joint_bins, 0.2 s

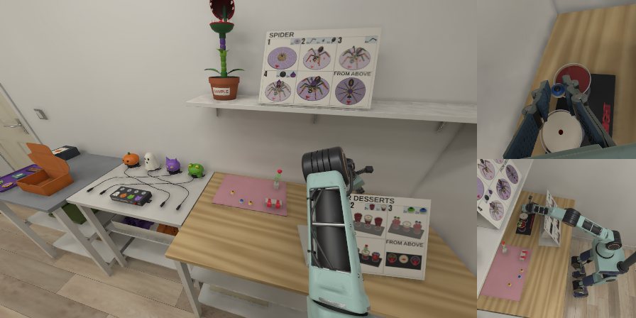R joints 4 58 -34 72 -17 20 -105, 694 -420 135, 34 -66 -67, -93 -32 -15, 23. Torso joints 356. Base. Head 5 31. Camera 10 142 696, 85 7 -52, 9 -100 0

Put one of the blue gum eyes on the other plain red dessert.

131 131 128 126 128 126 128 35 128 128 128 128 128 128
